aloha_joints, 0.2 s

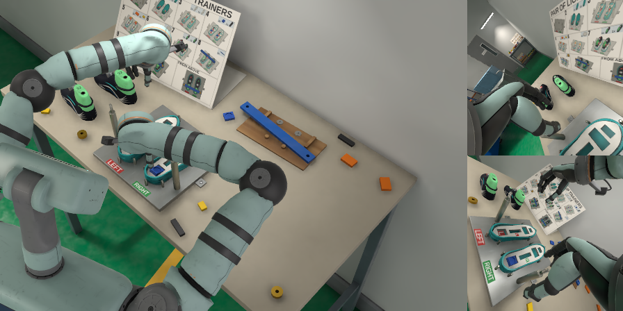R joints 120 46 -75 113 108 -103 120, 480 10 181, 0 0 -100, 99 14 0, 45, tips 13 -1 104, 13 77 107, 5 37 63. L joints 131 33 -110 52 139 -123 149, 658 162 213, 0 0 -100, -33 -94 0, 35, tips 13 -16 105, 18 -64 106, 3 -63 106. Torso joints 164. Base. Camera -214 -514 1195, 58 27 -77, 43 -90 1
[2.284, 0.584, -1.924, 0.907, 2.422, -2.140, 2.593, 0.43, 0.013, -0.016, 0.105, 0.018, -0.064, 0.106, 0.003, -0.063, 0.106, 2.100, 0.804, -1.317, 1.977, 1.883, -1.789, 2.092, 0.56, 0.013, -0.001, 0.104, 0.013, 0.077, 0.107, 0.005, 0.037, 0.063, 0.164, 0.000, 0.000, 0.000]

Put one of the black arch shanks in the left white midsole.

[2.285, 0.585, -1.925, 0.908, 2.423, -2.141, 2.594, 0.38, 0.013, -0.018, 0.104, 0.018, -0.060, 0.105, 0.003, -0.061, 0.106, 1.980, 0.964, -1.164, 2.133, 1.875, -1.674, 1.750, 0.54, 0.013, 0.002, 0.104, 0.013, 0.080, 0.105, 0.005, 0.037, 0.063, 0.164, 0.000, 0.000, 0.000]
